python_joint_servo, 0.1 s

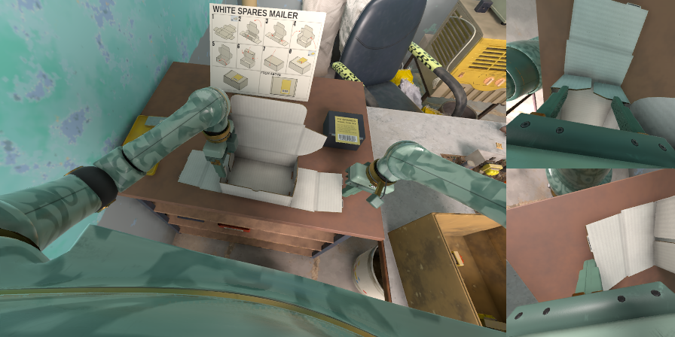R joints 57 45 -83 91 94 -71 64, 438 -197 25, 0 28 -96, 0 96 28, 0. L joints 35 27 -41 101 91 -129 1, 428 173 82, -2 -8 -100, 100 1 -2, 80. Torso joints 392. Base. Head 13 59. Camera 112 15 613, 50 12 -86, 23 -97 0
right.servo_j([1.004, 0.780, -1.449, 1.589, 1.649, -1.234, 1.115])
right.gripper.move(0.000)
left.servo_j([0.604, 0.479, -0.713, 1.762, 1.586, -2.250, 0.010])
left.gripper.move(0.080)
torso.move(0.392)
base.move(0.000, 0.000, 0.000)
head.move(0.235, 1.032)

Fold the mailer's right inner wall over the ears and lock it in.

right.servo_j([0.961, 0.822, -1.374, 1.590, 1.788, -1.149, 0.943])
left.servo_j([0.589, 0.469, -0.709, 1.740, 1.557, -2.226, -0.025])
